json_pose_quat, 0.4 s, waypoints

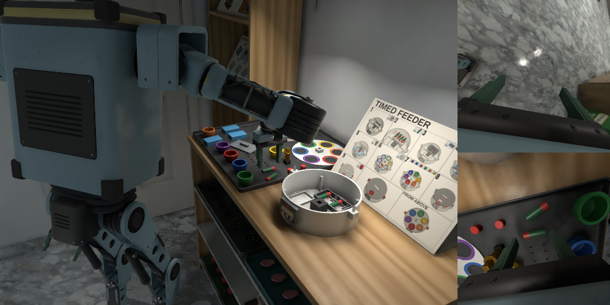R 297 -434 845, -2 -2 -100, -70 71 0, 64. L -17 321 458, -62 17 -76, -26 87 41, 110. Base. Camera -744 -677 1454, 82 31 -47, 35 -94 -1
{"right": {"position": [0.297, -0.434, 0.845], "rotation": [0.011, 0.378, -0.926, 0.004], "gripper": 0.064}, "left": {"position": [-0.017, 0.321, 0.458], "rotation": [0.306, 0.196, -0.918, -0.158], "gripper": 0.110}, "base": [0.000, 0.000, 0.000]}

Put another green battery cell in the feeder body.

{"right": {"position": [0.296, -0.434, 0.828], "rotation": [0.013, 0.376, -0.927, 0.005]}}
